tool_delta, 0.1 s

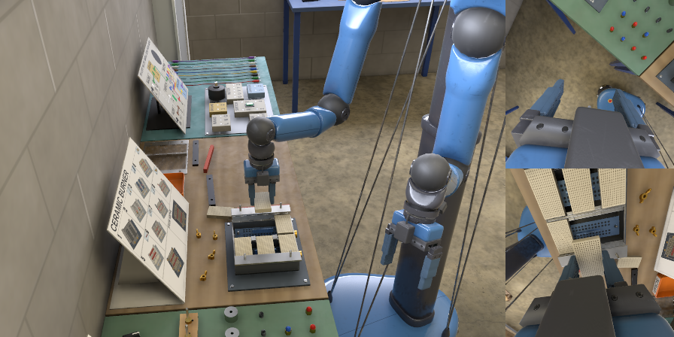R 6 883 1158, 0 100 0, -100 0 -8, 45. L 307 791 779, -15 96 -26, -54 14 83, 94. Base. Camera 1841, -1 56 83, 100 2 0

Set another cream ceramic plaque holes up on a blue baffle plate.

R527501525500501500490 L500500500 B500500500
